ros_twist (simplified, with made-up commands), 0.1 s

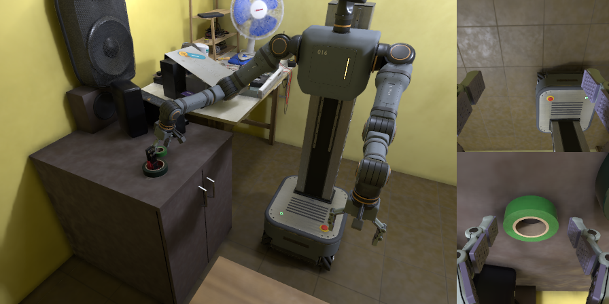R 473 -610 714, -1 -39 -92, 100 -2 0, 81. L 641 216 760, 0 0 -100, 0 -100 0, 106. Camera 1325 172 1446, -74 -38 -56, -46 89 -1

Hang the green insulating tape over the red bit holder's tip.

right_twist: {linear: {x: -0.001, y: 0.004, z: -0.003}, angular: {x: 0.00, y: 0.00, z: 0.00}}
right_gripper: {position: 0.045}
left_twist: {linear: {x: 0.000, y: 0.000, z: 0.000}, angular: {x: 0.00, y: 0.00, z: 0.00}}
left_gripper: {position: 0.106}
